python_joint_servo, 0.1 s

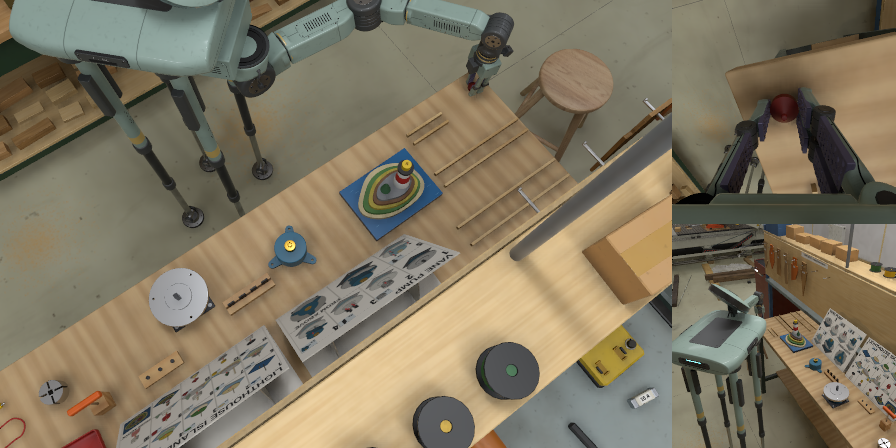R joints -44 97 84 58 88 99 -48, 861 166 19, 0 1 -100, 55 -83 0, 28. Torso joints 605. Base. Camera 594 -808 1412, -4 31 -95, 98 17 1
arm.servo_j([-0.768, 1.687, 1.466, 1.020, 1.533, 1.719, -0.843])
arm.gripper.move(0.028)
torso.move(0.605)
base.move(0.000, 0.000, 0.000)

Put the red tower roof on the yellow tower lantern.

arm.servo_j([-0.767, 1.692, 1.463, 1.016, 1.530, 1.724, -0.842])
arm.gripper.move(0.018)
